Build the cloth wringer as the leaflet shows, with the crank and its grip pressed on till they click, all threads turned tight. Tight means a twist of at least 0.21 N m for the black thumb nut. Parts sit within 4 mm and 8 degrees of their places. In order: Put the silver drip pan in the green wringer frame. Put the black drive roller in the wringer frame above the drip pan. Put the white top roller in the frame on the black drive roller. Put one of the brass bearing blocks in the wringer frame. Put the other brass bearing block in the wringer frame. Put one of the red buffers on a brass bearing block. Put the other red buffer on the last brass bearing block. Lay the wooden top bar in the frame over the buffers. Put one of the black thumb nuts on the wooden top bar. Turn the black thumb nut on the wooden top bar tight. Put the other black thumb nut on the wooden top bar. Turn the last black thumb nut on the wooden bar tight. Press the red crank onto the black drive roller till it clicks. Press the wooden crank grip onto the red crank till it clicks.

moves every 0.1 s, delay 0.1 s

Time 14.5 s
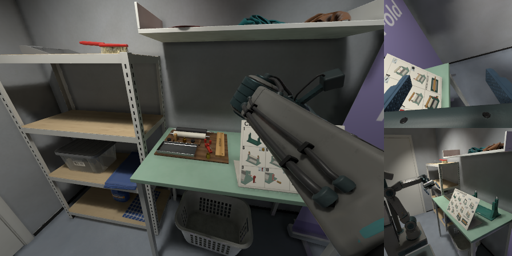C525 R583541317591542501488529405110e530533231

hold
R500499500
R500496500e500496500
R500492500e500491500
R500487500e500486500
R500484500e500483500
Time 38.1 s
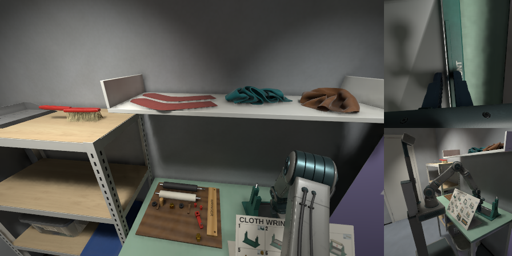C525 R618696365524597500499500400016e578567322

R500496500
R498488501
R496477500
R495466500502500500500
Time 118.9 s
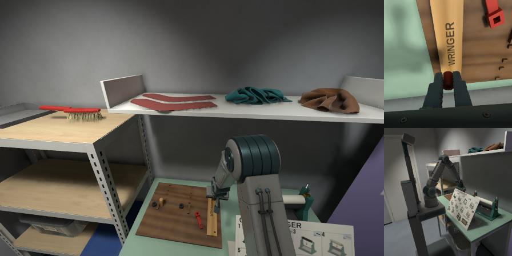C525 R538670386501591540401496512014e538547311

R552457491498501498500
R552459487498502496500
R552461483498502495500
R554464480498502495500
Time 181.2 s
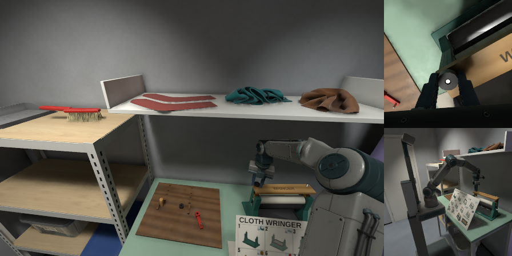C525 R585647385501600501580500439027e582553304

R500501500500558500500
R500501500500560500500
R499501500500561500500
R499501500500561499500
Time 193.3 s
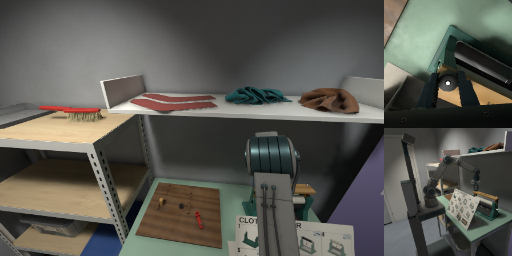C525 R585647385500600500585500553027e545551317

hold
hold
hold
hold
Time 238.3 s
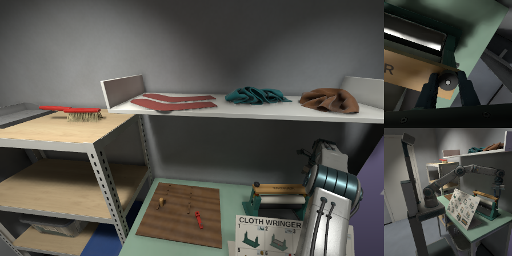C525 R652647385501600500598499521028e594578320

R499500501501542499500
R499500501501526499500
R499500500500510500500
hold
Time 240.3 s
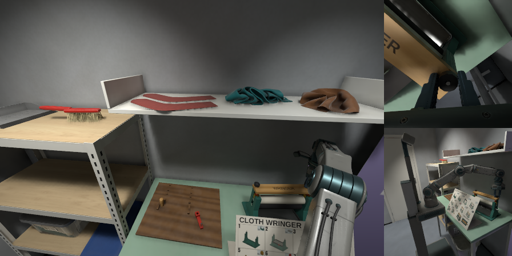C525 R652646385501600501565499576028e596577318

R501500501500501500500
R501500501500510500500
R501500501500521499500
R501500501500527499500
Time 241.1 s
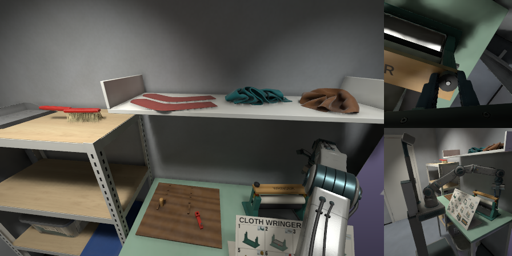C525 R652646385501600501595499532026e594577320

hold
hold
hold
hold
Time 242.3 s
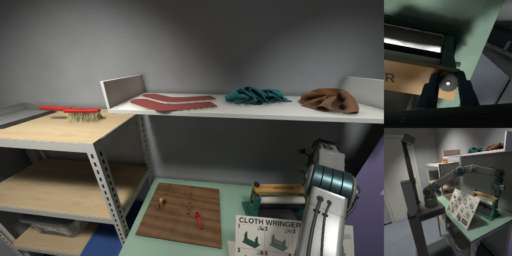C525 R652646385501600500597499526026e593578320

hold
hold
hold
hold
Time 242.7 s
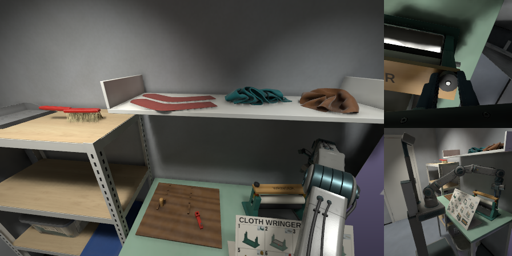C525 R652646385501600500597499526026e593578320

hold
hold
hold
hold
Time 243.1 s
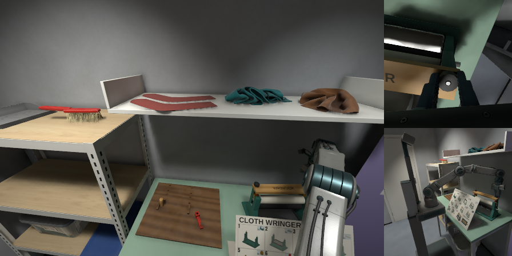C525 R652646385501600500597499526026e593578320

hold
hold
hold
hold
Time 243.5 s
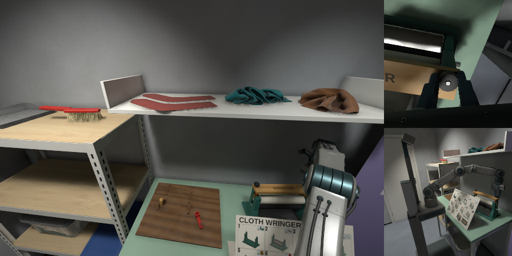C525 R652646385501600500597499526026e593578320

hold
hold
hold
hold
hold
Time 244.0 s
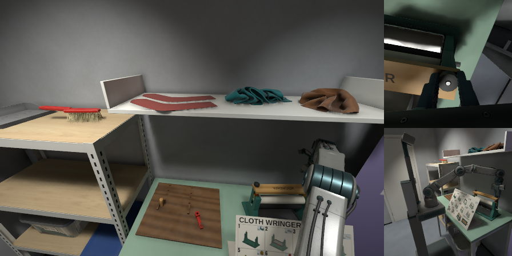C525 R652646385501600500597499526026e593578320

hold
hold
hold
hold
hold
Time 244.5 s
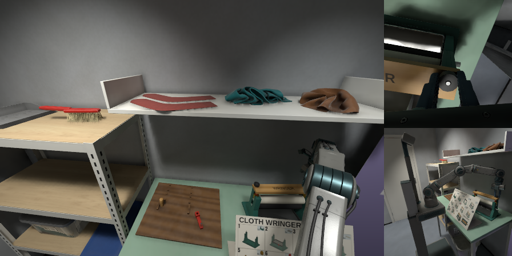C525 R652646385501600500597499526026e593578320

hold
hold
hold
hold
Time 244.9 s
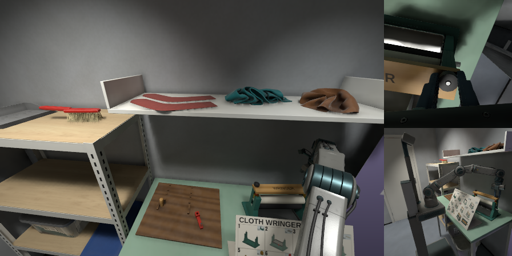C525 R652646385501600500597499526026e593578320

hold
hold
hold
hold
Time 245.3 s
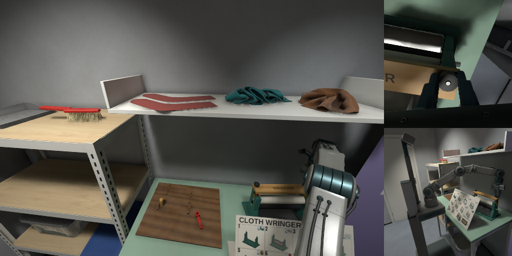C525 R652646385501600500597499526026e593578320

hold
hold
hold
hold
hold
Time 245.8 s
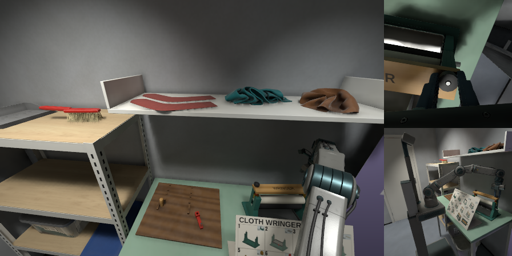C525 R652646385501600500597499526026e593578320

hold
hold
hold
hold
hold
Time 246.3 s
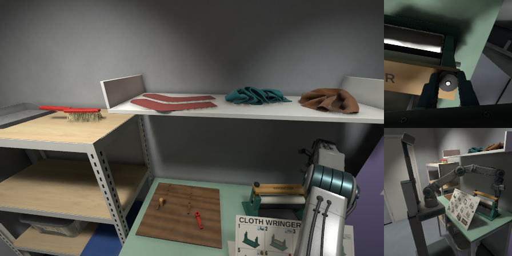C525 R652646385501600500597499526026e593578320

hold
hold
hold
hold
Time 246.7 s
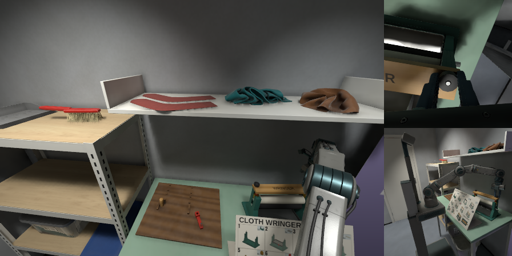C525 R652646385501600500597499526026e593578320

hold
hold
hold
hold
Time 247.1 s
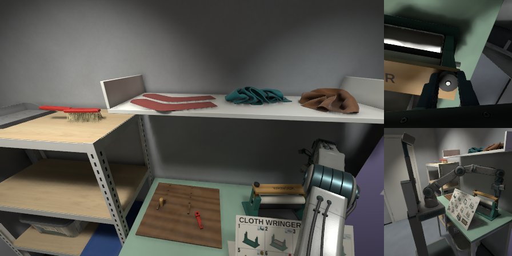C525 R652646385501600500597499526026e593578320

hold
hold
hold
hold
hold
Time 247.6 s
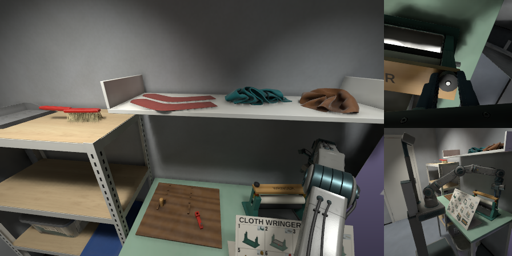C525 R652646385501600500597499526026e593578320

hold
hold
hold
hold
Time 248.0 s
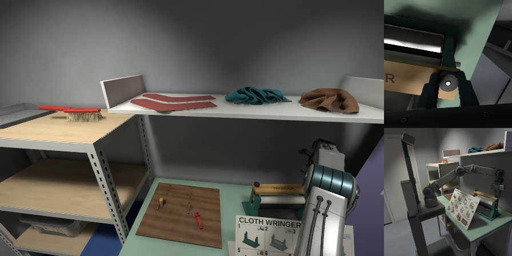C525 R652646385501600500597499526026e593578320

hold
hold
hold
hold
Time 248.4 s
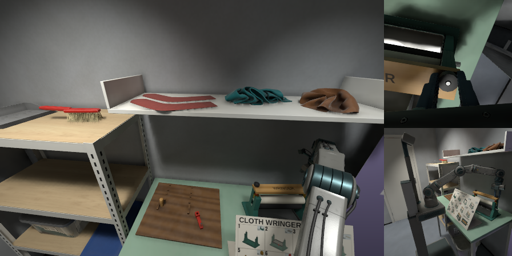C525 R652646385501600500597499526026e593578320

hold
hold
hold
hold
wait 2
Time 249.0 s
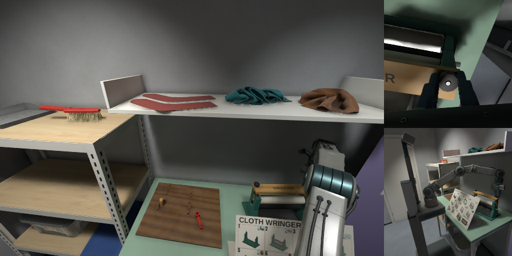C525 R652647385501600500597499526026e593578320

hold
hold
hold
hold
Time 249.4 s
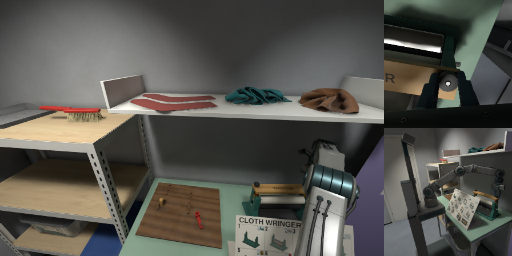C525 R652647385501600500597499526026e593578320

hold
hold
hold
hold
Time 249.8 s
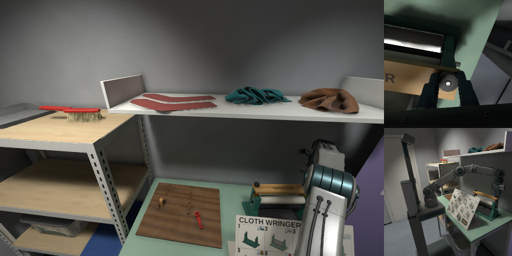C525 R652647385501600500597499526026e593578320

hold
hold
hold
hold
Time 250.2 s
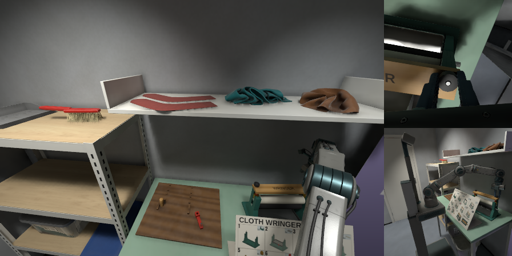C525 R652647385501600500597499526026e593578320

hold
hold
hold
hold
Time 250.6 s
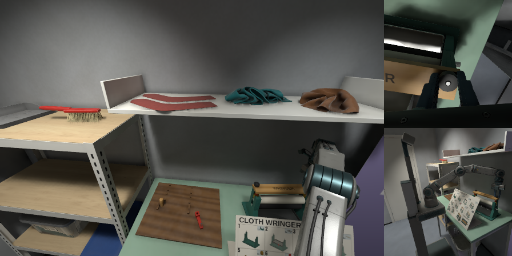C525 R652647385501600500597499526026e593578320

hold
hold
hold
hold
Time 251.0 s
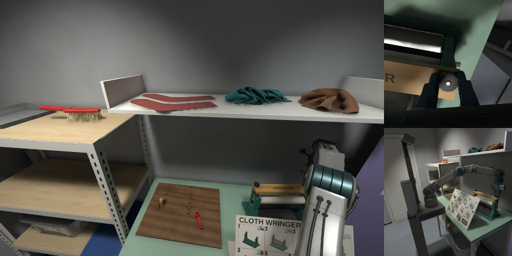C525 R652647385501600500597499526026e593578320

hold
hold
hold
hold
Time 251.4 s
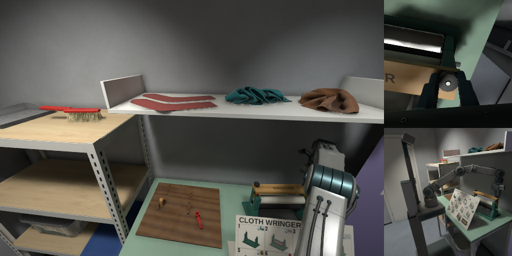C525 R652647385501600500597499526026e593578320

hold
hold
hold
hold
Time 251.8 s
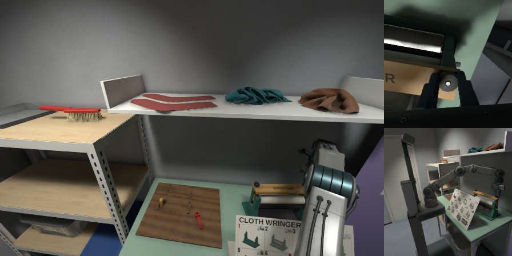C525 R652647385501600500597499526026e593578320

hold
hold
hold
hold
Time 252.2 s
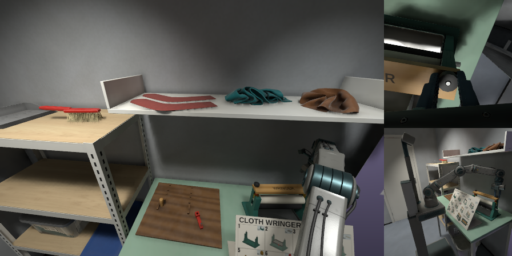C525 R652647385501600500597499526026e593578320

hold
hold
hold
hold
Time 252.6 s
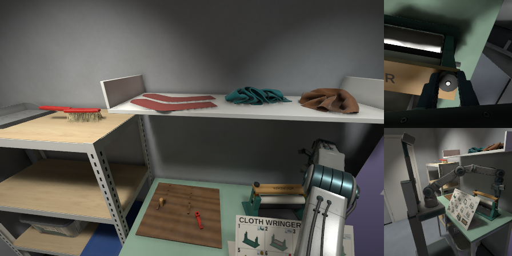C525 R652647385501600500597499526026e593578320

hold
hold
hold
hold
